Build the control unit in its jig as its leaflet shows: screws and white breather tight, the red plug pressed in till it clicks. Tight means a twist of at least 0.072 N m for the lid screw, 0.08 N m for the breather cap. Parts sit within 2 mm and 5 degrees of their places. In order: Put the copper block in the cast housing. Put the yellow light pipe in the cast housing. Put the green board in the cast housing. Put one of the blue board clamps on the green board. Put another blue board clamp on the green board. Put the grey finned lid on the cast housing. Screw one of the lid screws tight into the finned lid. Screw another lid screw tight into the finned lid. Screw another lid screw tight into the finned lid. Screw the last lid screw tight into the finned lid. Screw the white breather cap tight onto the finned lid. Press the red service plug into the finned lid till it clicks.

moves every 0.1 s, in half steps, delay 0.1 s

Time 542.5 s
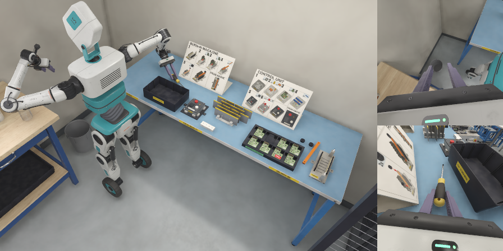C548 R490869712545564438419501442032e470768706 L281798636502582557600500497048e261786540

R500518500500500500516
R500510500
hold
hold
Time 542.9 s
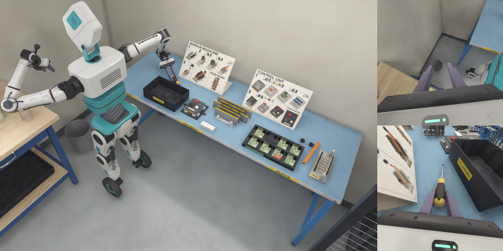C548 R490873712545564438419500442032e469770709 L281798636502582557600500497048e261786540

hold
R500500500
hold
hold
R500484500
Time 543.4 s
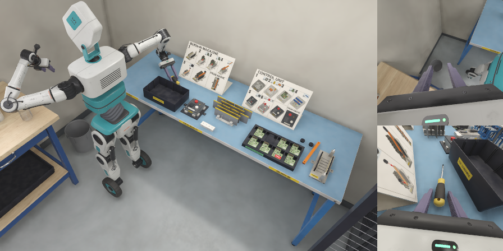C548 R490873712545564438419501442048e469770709 L281798636502582557600500497048e261786540

R500464502
R497448508500492500500e511478473
R494440521500480502500e512474468
R485442552502458502500e503476482
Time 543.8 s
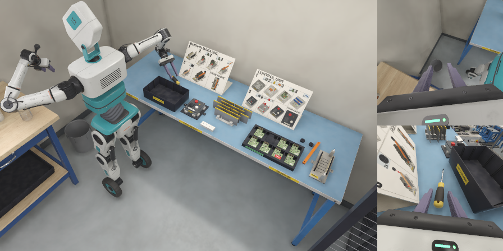C548 R489864713547565440421500438048e470766705 L281798636502582557600500497048e261786540

R475446583502440502505e497480495
R466454602501434504500
R463464609501432504500
R460470611501432504500
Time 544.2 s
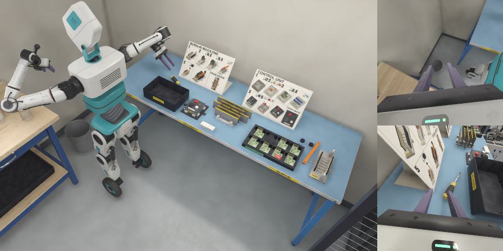C548 R483853732566567467455500410053e470762703 L281798636502582557600500497048e261786540

R456472612501432504497
R450474611501432506500e497500506
R445474606501432506500e500500500
R435470596499432506500e501496496
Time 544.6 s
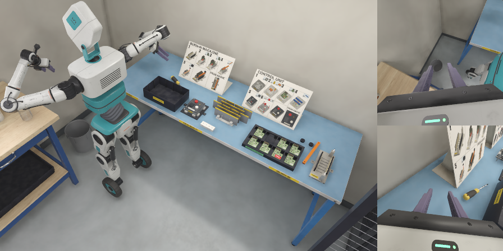C548 R473846756571571504506500400050e468761705 L281798636502582557600500497048e261786540

R420468586499432506500e501494494
R407468569499432506500e504494490
R398466551499432506500e507494485
R391466534497432506500
